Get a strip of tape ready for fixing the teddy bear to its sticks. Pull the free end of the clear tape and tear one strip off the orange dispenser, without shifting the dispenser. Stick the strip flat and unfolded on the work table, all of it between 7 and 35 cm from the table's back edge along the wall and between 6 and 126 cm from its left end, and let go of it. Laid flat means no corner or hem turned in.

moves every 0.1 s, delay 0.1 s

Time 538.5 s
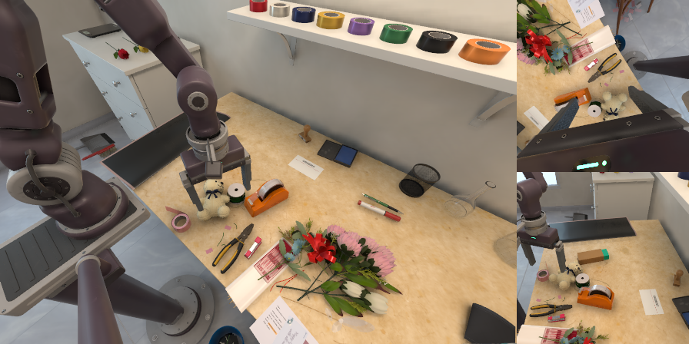C550 R479604320502600498411501454110e441487324

hold
R499501501499498501500
R496504507496491505500
R491508515491479512500e514510516
R487510521484466519500e523517527
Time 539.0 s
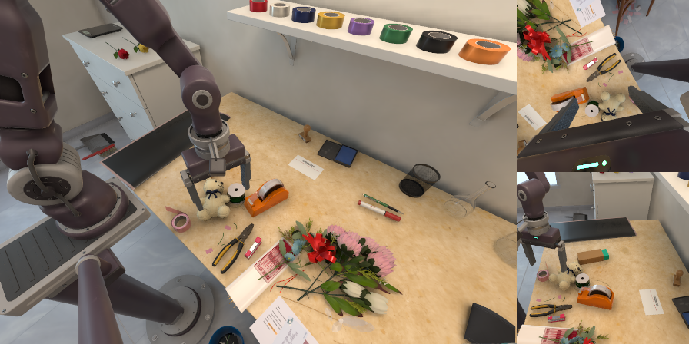C550 R479605322499600495415496448110e442487325

R489510524476455522500e528526537
R498508528470448521500e529534546
R512504536467444515500e527541550
R524501548468445507500e523545551
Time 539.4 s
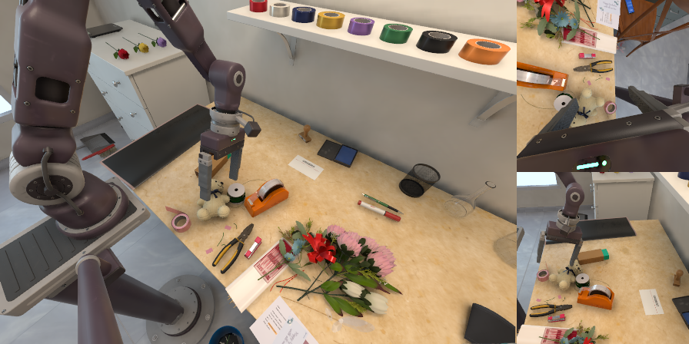C550 R477608333488587451473450418110e454500343

R529498558473451499500e516545547
R527497563480459494500e510542540
R520497556488470492500e505533530
R512498541494481493500e502522519
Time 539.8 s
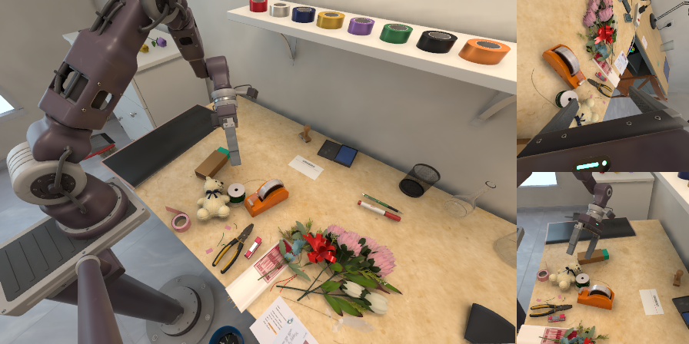C550 R486607353521569431512428431110e459513356

R506499521498491495500e500511509
hold
R501500500
hold
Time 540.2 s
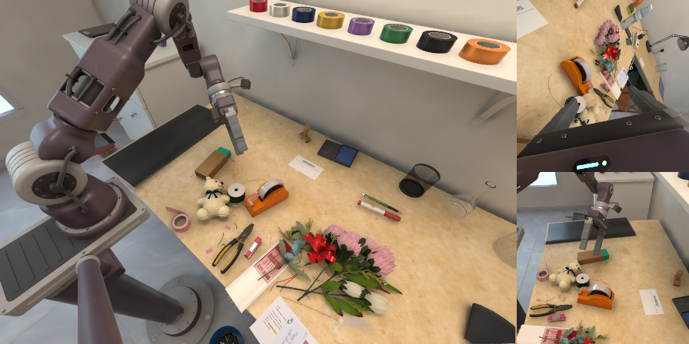C550 R488607361533565432515425436110e459519361

hold
R505510500493501497460
R509520501487502493460
R511527501484503492460
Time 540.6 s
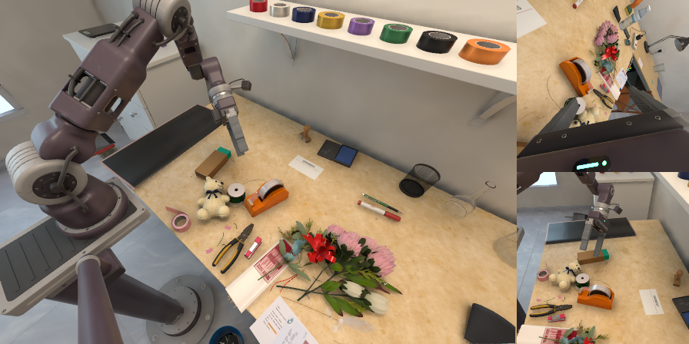C550 R489609361533561428513422439110e459521363

R510527500485503492460
R510527497488502494460
R509527496492501496464
R508527493
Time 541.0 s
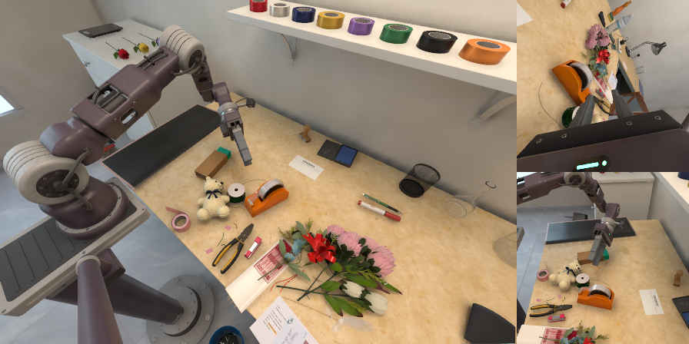C550 R493619360535543417504411455030e459541374

R507526492499500499500
R505522491
R503517492
R502510494
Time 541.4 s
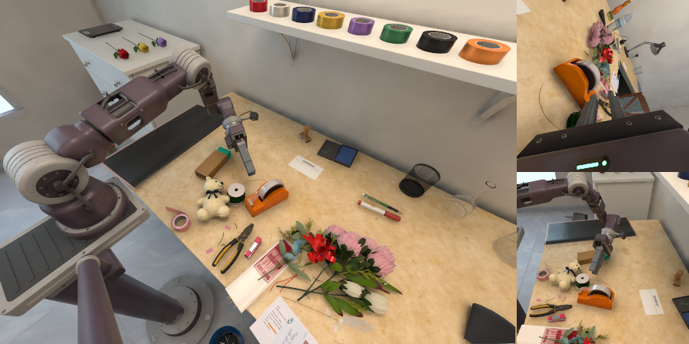C550 R495628357535541416502410457024e461551375

R502505496
R501502498
hold
hold
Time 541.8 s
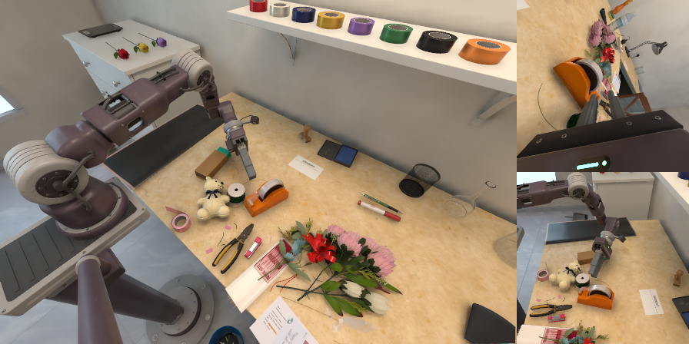C550 R496630356536541416502410457024e462552375

hold
hold
hold
hold
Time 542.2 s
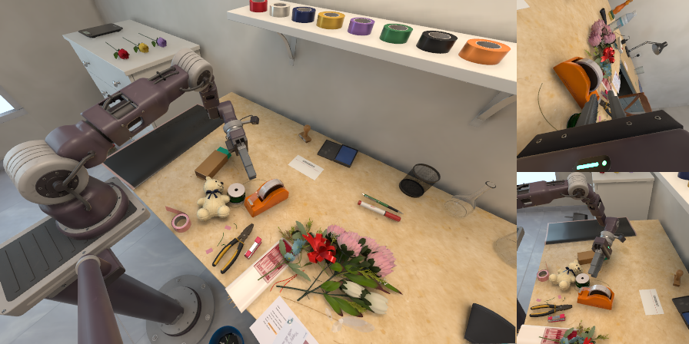C550 R496630356535541416502410456024e462552375

R500506490
R501512479
R503515474
R505514478
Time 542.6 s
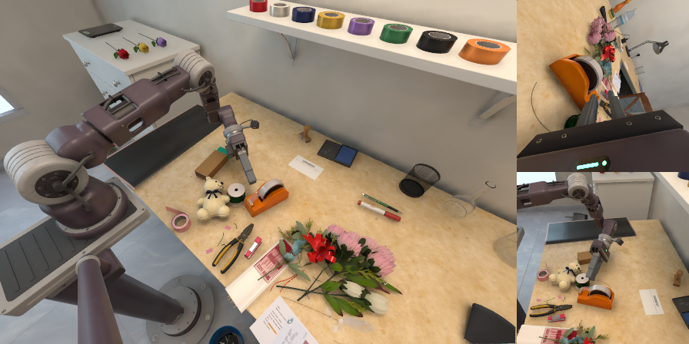C550 R496633351536541416502410457024e463552374

R506511482
R506509484
R505508487
R505506489e508504493
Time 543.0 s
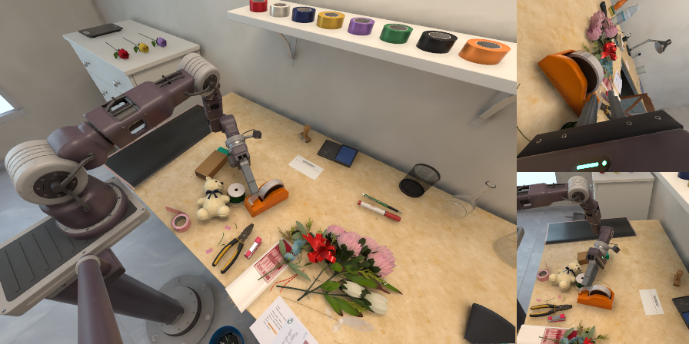C550 R498637344536541416502410457024e466553371

R504505491
R504503492
R502501495
R501499498
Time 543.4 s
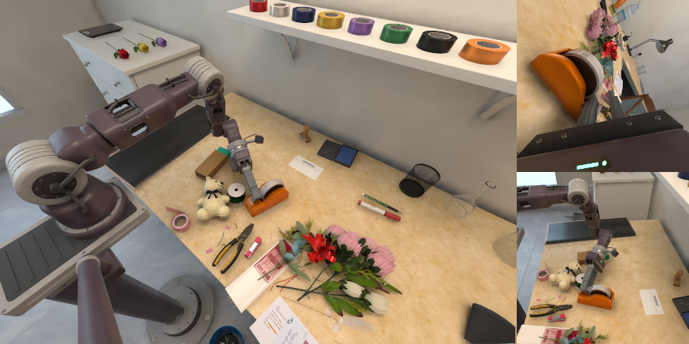C550 R500639340535541416502410456024e469554369

R500496500
R499494500500500500490
R499493499
R499493499500500500476
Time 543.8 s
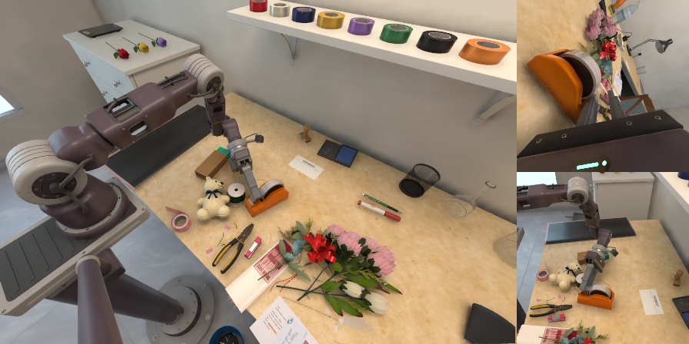C550 R499638340535542416502410456024e469553369

R499495500
R498498501
R498502502
R498503502
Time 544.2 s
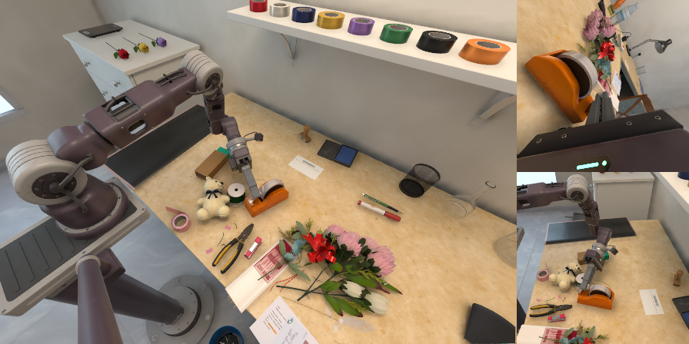C550 R499636340535542416502410456002e469551369

R498502501
R498500501
hold
R499500500
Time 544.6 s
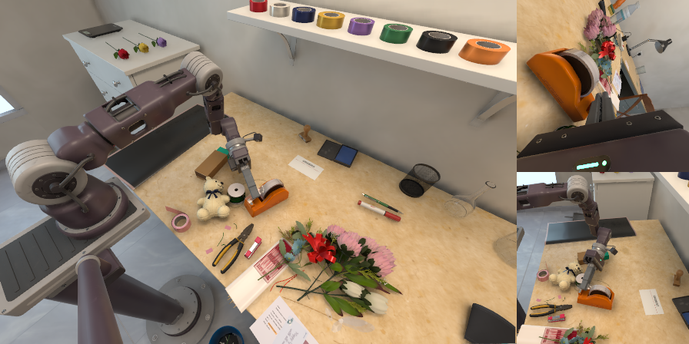C550 R498637341535542416502410456002e468552369

hold
hold
hold
R494498497500503507500
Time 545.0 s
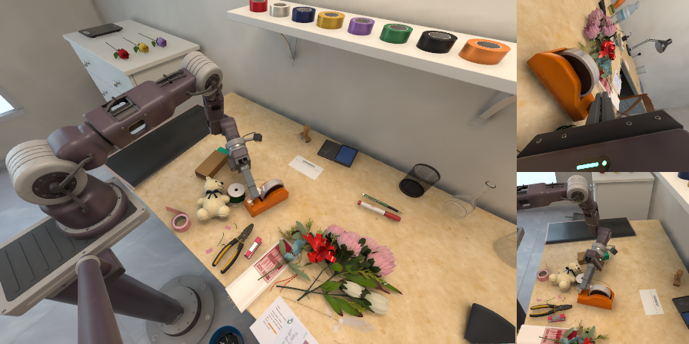C550 R498637341535542416502410456002e468552369

R488498493500505514500
R481501490504505514500
R478506487507502509500
R479510487510499504500
